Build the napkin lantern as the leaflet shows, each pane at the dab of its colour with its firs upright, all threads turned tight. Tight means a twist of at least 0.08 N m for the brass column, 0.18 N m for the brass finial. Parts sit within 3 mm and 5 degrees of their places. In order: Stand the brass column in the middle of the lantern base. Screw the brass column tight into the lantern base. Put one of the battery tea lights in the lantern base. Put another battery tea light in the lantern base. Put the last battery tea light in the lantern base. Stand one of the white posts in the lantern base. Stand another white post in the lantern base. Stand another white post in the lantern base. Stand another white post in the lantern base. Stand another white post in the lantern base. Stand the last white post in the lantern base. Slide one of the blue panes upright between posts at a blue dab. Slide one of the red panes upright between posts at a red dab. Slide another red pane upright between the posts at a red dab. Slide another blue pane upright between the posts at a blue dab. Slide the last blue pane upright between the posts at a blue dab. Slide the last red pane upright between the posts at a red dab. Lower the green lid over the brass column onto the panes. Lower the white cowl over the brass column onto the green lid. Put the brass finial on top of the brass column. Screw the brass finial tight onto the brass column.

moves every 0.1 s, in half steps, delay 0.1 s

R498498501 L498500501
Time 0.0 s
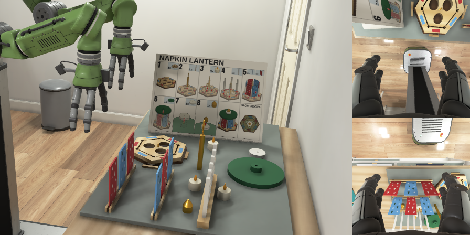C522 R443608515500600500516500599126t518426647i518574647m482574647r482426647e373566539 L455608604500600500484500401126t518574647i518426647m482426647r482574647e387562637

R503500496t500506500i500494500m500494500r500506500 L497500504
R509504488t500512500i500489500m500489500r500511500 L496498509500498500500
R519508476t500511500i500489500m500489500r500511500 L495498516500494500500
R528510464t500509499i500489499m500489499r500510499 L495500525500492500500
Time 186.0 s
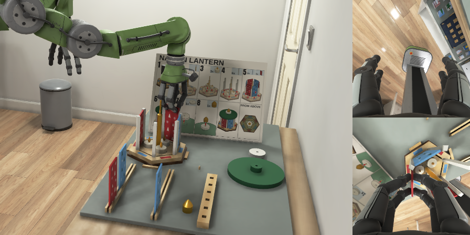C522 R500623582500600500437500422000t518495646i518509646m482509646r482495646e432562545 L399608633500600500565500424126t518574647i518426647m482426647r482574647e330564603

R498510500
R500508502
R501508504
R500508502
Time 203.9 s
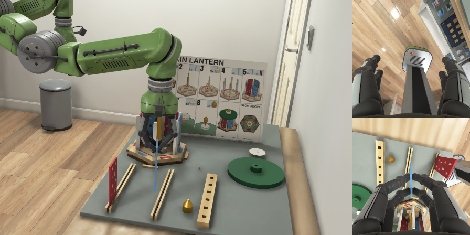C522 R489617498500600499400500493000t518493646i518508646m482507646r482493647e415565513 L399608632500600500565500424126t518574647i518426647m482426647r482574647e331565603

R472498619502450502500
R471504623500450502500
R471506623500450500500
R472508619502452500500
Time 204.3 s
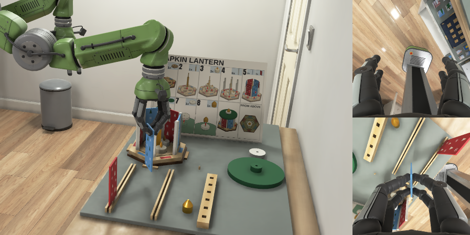C522 R483617528500600498412499453000t518493646i518508646m482507646r482493647e407565522 L399608633500600500565500424126t518574647i518426647m482426647r482574647e331565603

R475508612502454502500
R477508602502460502500
R481508587502466500500
R485506562502474500500
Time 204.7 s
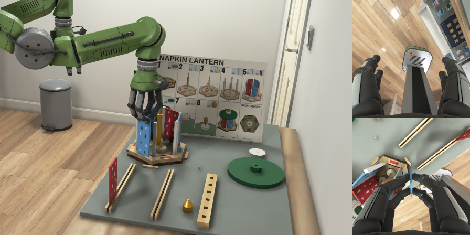C522 R478619550500600499430499429000t518493646i518508646m482507646r482493647e406566526 L399608633500600500565500424126t518574647i518426647m482426647r482574647e331565603

R490504534502486500500
R495502515502494500500
R499504504
R498506498502500500500
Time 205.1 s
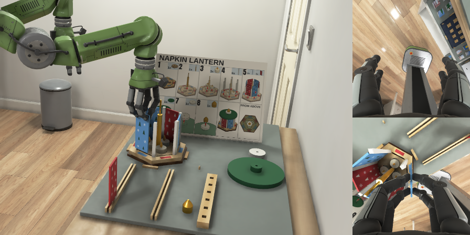C522 R477620555500600499435499424000t518493646i518508646m482507646r482493647e406566527 L399608633500600500565500424126t518574647i518426647m482426647r482574647e331565603

R498506498
R498506498
hold
R500502500
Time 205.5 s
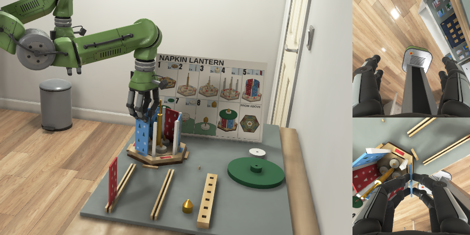C522 R477621555500600500435500424000t518493646i518508646m482507646r482493647e405567527 L399608633500600500565500424126t518574647i518426647m482426647r482574647e331565603

hold
R498500498
hold
hold
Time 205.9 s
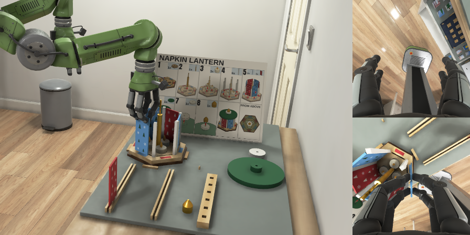C522 R477622555500600500435500424000t518493646i518508646m482507646r482493647e405567527 L399608633500600500565500424126t518574647i518426647m482426647r482574647e331565603

hold
R500498502
R503500506500498500500
R505500507
R506500509500498500500
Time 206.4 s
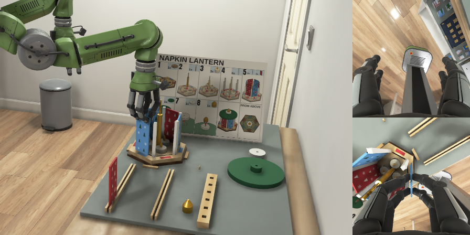C522 R478622556500600500436500424000t518493646i518508646m482507646r482493647e407567528 L399608633500600500565500424126t518574647i518426647m482426647r482574647e331565603

R506500509
R505500507500498500500
R505500507
R505502507500498498500
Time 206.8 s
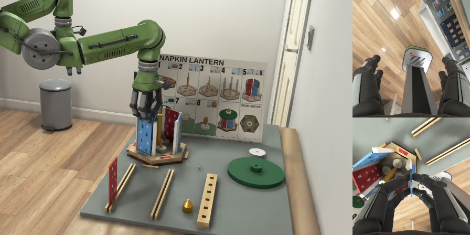C522 R480622557500600500437499423000t518493646i518508646m482507646r482493647e409567529 L399608633500600500565500424126t518574647i518426647m482426647r482574647e331565603

R503504504
R500508500
R498510498
R495510497
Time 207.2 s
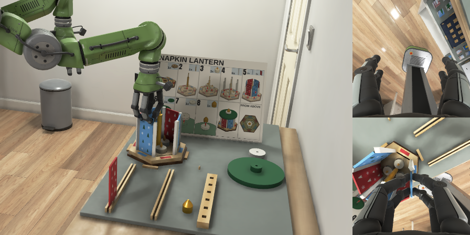C522 R480624558500600499437500422000t518493646i518508646m482507646r482493646e409567529 L399608633500600500565500424126t518574647i518426647m482426647r482574647e331565603

R495508497
R497508496
R498506498
R498504498
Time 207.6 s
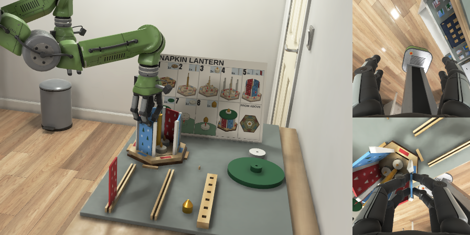C522 R480626558500600500437500422000t518493646i518508646m482507646r482493646e408568529 L399608633500600500565500424126t518574647i518426647m482426647r482574647e331565603

hold
hold
hold
R498498498
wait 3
Rt500495499i500503500m500503500r500497500
hold
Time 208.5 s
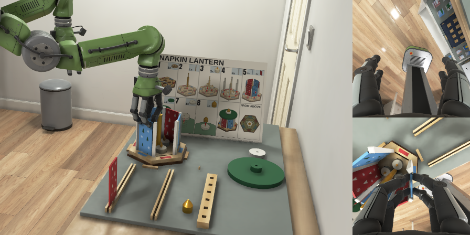C522 R480626557501600500437500422000t518493646i518508646m482507646r482493646e408568529 L399608633500600500565500424126t518574647i518426647m482426647r482574647e331565603

Rt500495499i500503500m500503500r500497500
Rt500494499i500504499m500504499r500496499
Rt500492501
Ri500505500m500504499r500496499
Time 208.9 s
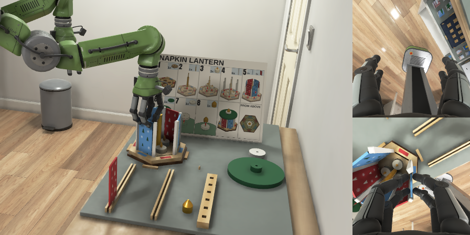C522 R480626557501600500437500422008t518487644i518511645m482511646r482489646e408568529 L399608633500600500565500424126t518574647i518426647m482426647r482574647e331565603

Rt500496502i500506502m500505501r500495501
Ri500506502m500506501r500494501
Rm500505501r500495501
hold
